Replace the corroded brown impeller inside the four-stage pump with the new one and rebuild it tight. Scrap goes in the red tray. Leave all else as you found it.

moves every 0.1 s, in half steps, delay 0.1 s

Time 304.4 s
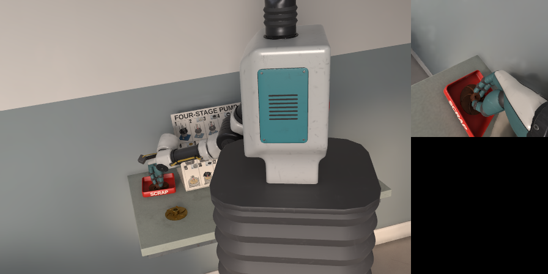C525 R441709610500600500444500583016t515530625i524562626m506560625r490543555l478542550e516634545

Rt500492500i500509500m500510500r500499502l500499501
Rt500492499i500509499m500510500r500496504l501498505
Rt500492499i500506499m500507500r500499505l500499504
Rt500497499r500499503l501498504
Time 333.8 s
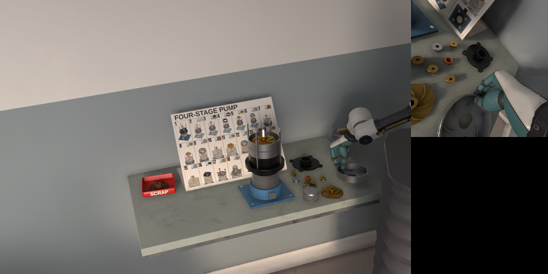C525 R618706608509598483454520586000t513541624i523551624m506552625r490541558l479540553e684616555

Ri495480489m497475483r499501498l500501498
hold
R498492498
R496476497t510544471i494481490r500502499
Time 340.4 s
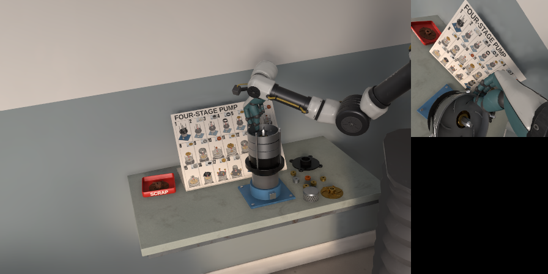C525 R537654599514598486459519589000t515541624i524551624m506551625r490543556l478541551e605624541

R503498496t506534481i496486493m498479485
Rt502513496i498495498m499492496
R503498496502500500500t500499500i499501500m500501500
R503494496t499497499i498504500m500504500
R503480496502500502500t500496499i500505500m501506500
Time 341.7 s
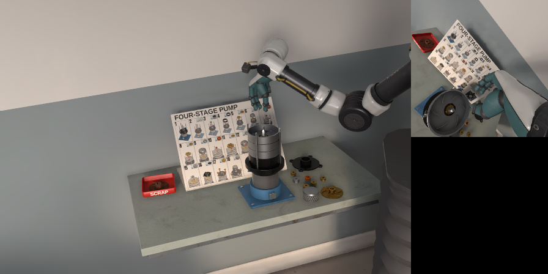C525 R548635600509599492454511588030t515524624i524569626m506569625r490541564l478540558e620626551

R608548511503488505500r500500502
R589574505503488505500r500499501
R569594501503488505500r500499501
R551612500503488505500
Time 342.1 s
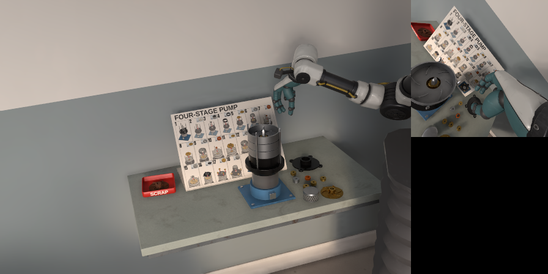C525 R568646603506600495446507584030t515524624i524569626m506569625r490541566l478539559e654622561

R540618502503488505500
R534624503503488505500
R534626503503488505500
R534626503503490505500
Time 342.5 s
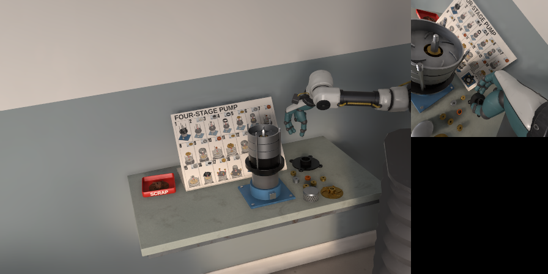C525 R576670604504600498439504579030t515524624i524569626m506569625r490540566l478539559e666625556

R536622503503490505500
R534616503503490505500
R530606502503490505500
R520584500502492502500
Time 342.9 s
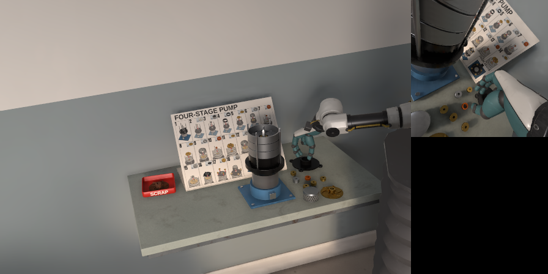C525 R583694605501600499434501575030t515524624i524569626m506569625r490540566l478539559e668631547

R512562500
R502530500502498500500
hold
hold
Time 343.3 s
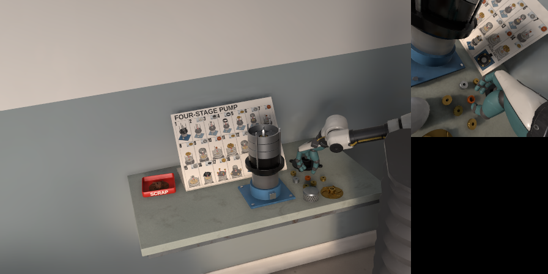C525 R585705605500600500431500573030t515524624i524569626m506569625r490540566l478539559e666633544

R500496498
hold
R500504498
R500518498
R500530498
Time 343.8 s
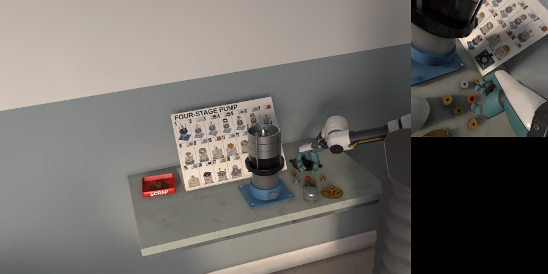C525 R585706605500600500431500573030t515524624i524569626m506569625r490540566l478539559e665634543

R498534498
R498526500
R498514498
hold
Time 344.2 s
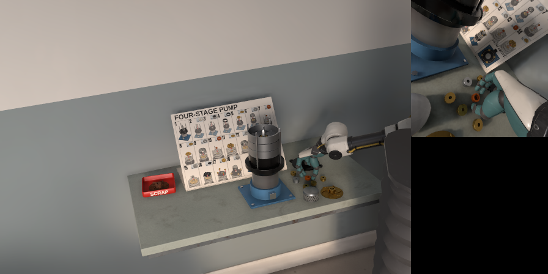C525 R585712605500600500431500573030t515524624i524569626m506569625r490540566l478539559e662636541

Ri500501500
hold
Rt500503500i500496500m500497500
Rt500504500i500495500m500495500
Ri500494500
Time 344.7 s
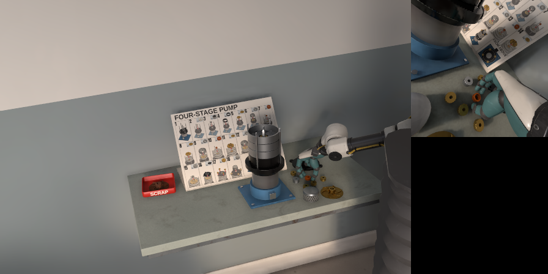C525 R585712605500600500431500573027t515525624i524568626m506568625r490540566l478539559e662636541

Rt500504500i500494500m500495500
Rt500504500i500494500m500495500
Rt500504500i500494500m500495500
Rt500504500i500493499m500495500
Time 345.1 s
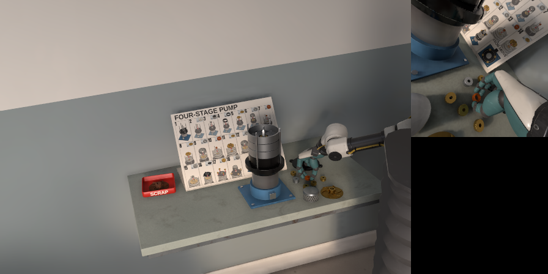C525 R585712605500600501431500573017t515530624i524562626m506562625r490540566l478539559e662636541

Rt500501500i499497499m500499500
Rt501506498i499497498m500498498r500500499
Rt501510497i498496498m500496498r500500497l501500498
Rt501512496i499494498m500495497
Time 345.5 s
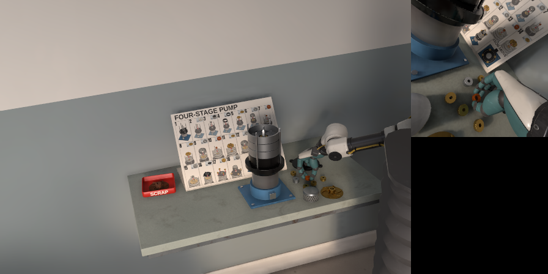C525 R585712605500600500431500573015t515530624i524560625m506560625r490540566l478539559e662636541

R500492498t501511497r500500497l501500497
R500484500m500495498r500500497
R498472500l501500498
R498466498r500500497l500500498
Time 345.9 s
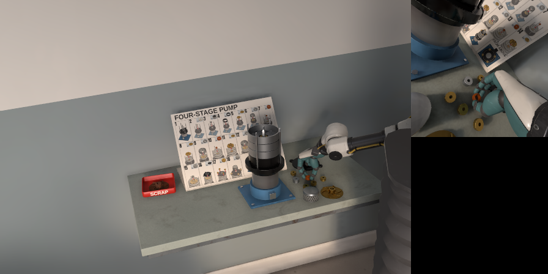C525 R585711605500600500431500573013t515531624i524560625m506560625r490540562l479539556e663635542

R500474498
Rr500500497l500500498
R500496498
Rr500501498l500501498
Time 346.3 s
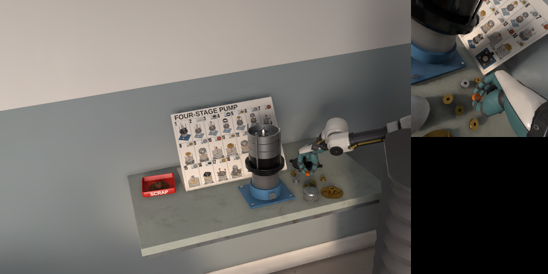C525 R586707605500600500431500573013t515531624i524560625m506560625r490540559l479540554e665634543

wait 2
Rr499501499l500501499
R496498499
hold
Rr500501499l500501499
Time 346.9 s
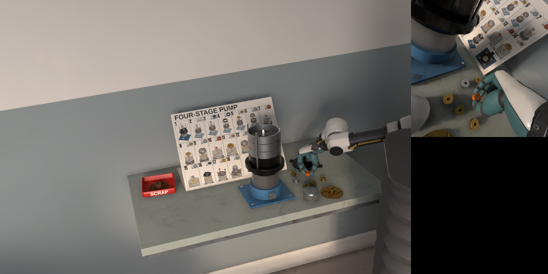C525 R585707605500600500431500573013t515531624i524560625m506560625r490541557l478541552e664634543

hold
hold
R498480498
R498460498500504502500
R496430497500514502500
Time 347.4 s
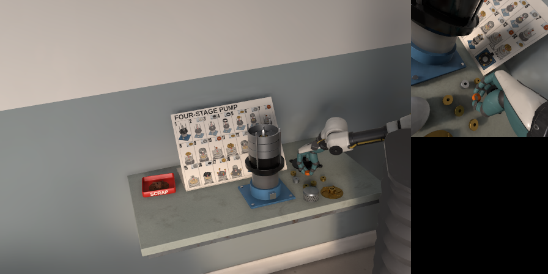C525 R585704605500600500432500573013t515531624i524560625m506560625r490542556l478542551e666633544

R495408495500526500500
R491386494500534498500
R489376494500540500500
R489370496498542500500
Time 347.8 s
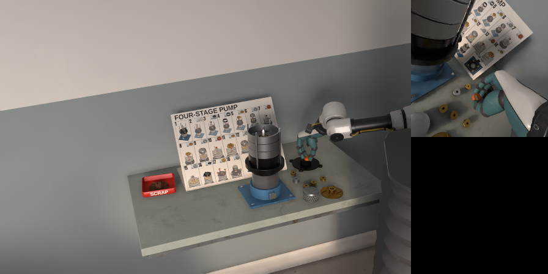C525 R584684604499600500449499586013t515531624i524560625m506560625r490542556l478542551e670628550

R489368496498544500500
R489368496498544498500
R485370493500542498500
R472374486500534498500
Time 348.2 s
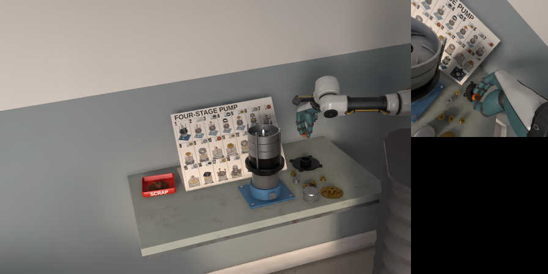C525 R581656603499600500479499598013t515531624i524560625m506560625r490542556l478542551e666623558

R454386477500526498500
R425412465498508498500
R401442454498490500500
R386470447500474500500
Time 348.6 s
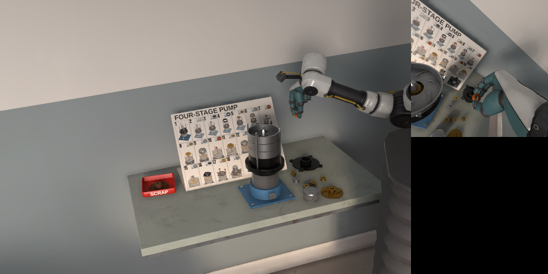C525 R569642598499600500484500599013t515531624i524560625m506560625r490542556l478542551e641632550

R384488445500466500500
R390496448500464498500
R405498455500468500500
R431504466502476500500
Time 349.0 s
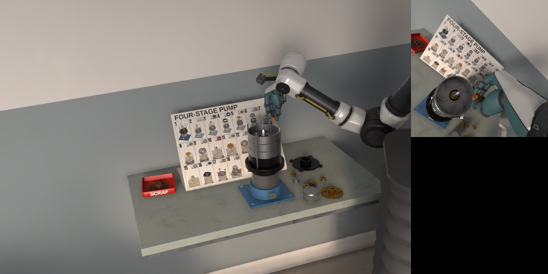C525 R548640588500600499462501593013t515531624i524560625m506560625r490542556l478542551e618634536

R458512478502484502500
R482510488
R495502495
hold
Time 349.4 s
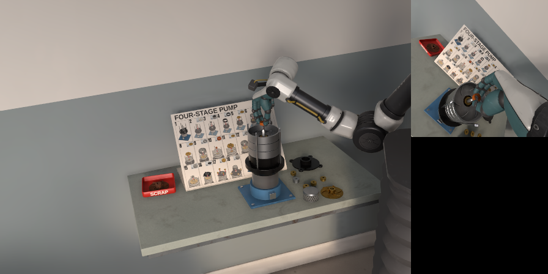C525 R542642586500600500456500590013t515531624i524560625m506560625r490542556l478542551e614635532

hold
hold
hold
R503496496
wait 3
R500506498
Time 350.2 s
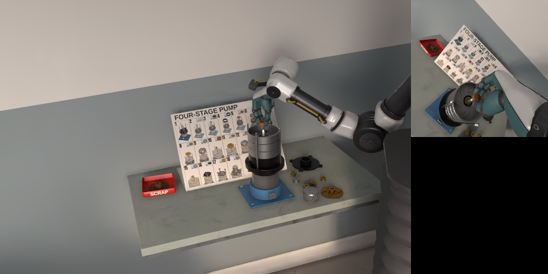C525 R542642586499600500456500590013t515531624i524560625m506560625r490542556l478542551e615635532

R501516496
R503524496
R503524496
R500516498
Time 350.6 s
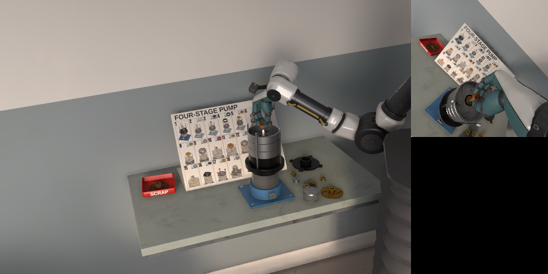C525 R542646586500600500456500590013t515531624i524560625m506560625r490542556l478542551e616636531

hold
hold
hold
R503510496
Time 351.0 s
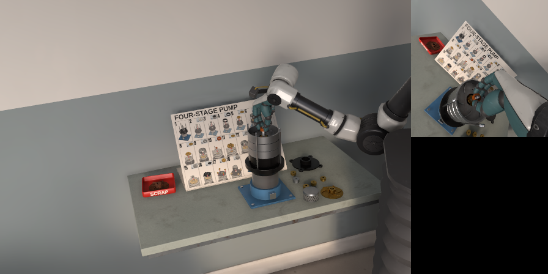C525 R542648586500600500456500590013t515531624i524560625m506560625r490542556l478542551e617636531

R503524496
R502530498
R500520498
R500510498
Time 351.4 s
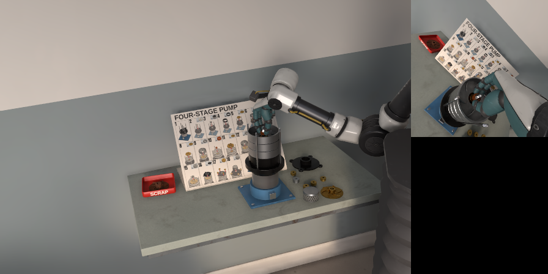C525 R542653586500600500456500590013t515531624i524560625m506560625r490542556l478542551e619637530

R501502496
hold
hold
Rt500505499i499497499m500498499
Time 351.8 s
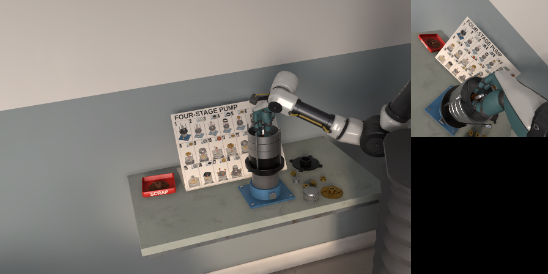C525 R542654586499600500456500590013t515531624i524559625m506560625r490542556l478542551e619637529

Rt499500500i500499500m500499500
Rt500498500i500502500m500502500
R500496498500500498500t500496500i500504500m500504500
Rt500496500i500505500m500505500
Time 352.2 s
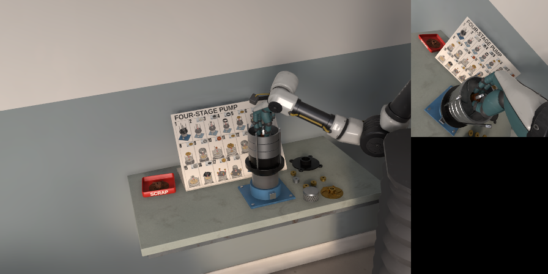C525 R542654586500600500456500590018t515529624i524561625m506562625r490542556l478542551e619637529

hold
Rt500499500i500504500m500503500r500500503l501498502
Rm500502500r500499504l500499503
Rr500498508l501498506
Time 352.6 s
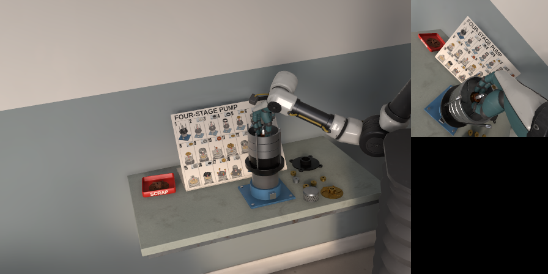C525 R542654586500600500456500590025t515526624i524566626m506567625r490542558l478541553e618637529

Rm500501500l500499503
Ri499501500l501498503
Rr500500502l501499503
R500488498500496500500r500500502
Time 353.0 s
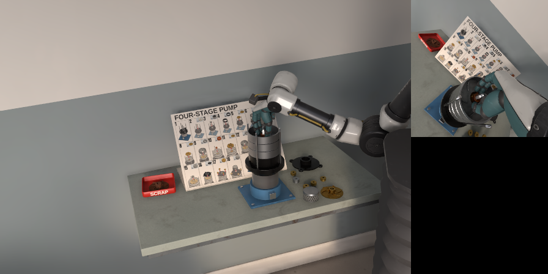C525 R542654586500600500456500590026t515526624i524568626m506567625r490540564l479539557e618637529

R502472498500492500500l500500502
R502448498500486500500l500500501
R501430496500482500500
R513420494500482500500
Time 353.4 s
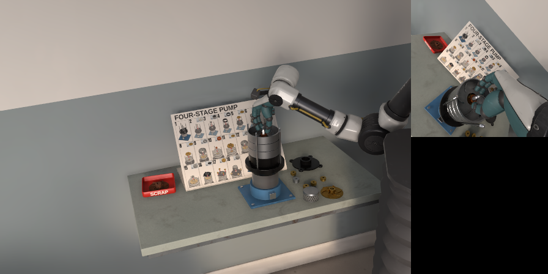C525 R542646586500600500449500586026t515526624i523568626m506567625r490540566l479539559e617636533

R538418493
R571440489500498500500
R603476485
R620516482500504500500
